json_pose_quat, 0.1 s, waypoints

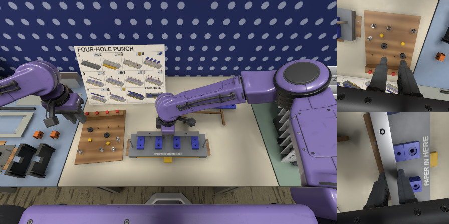R 415 0 83, 0 0 -100, -100 0 0, 21. L 411 327 218, 0 0 -100, 0 100 0, 23. Base. Head 0 57. Camera 120 0 717, 54 0 -84, 0 -100 0
{"right": {"position": [0.415, 0.000, 0.083], "rotation": [0.001, -0.707, 0.707, -0.001], "gripper": 0.021}, "left": {"position": [0.411, 0.327, 0.218], "rotation": [0.000, -0.001, 1.000, 0.001], "gripper": 0.023}, "base": [0.000, 0.000, 0.000], "head": [-0.002, 0.999]}

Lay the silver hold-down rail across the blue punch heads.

{"right": {"position": [0.415, 0.000, 0.069], "rotation": [0.001, -0.707, 0.707, -0.002], "gripper": 0.000}, "left": {"position": [0.411, 0.327, 0.217], "rotation": [0.002, -0.001, 1.000, -0.002]}, "head": [0.008, 0.991]}
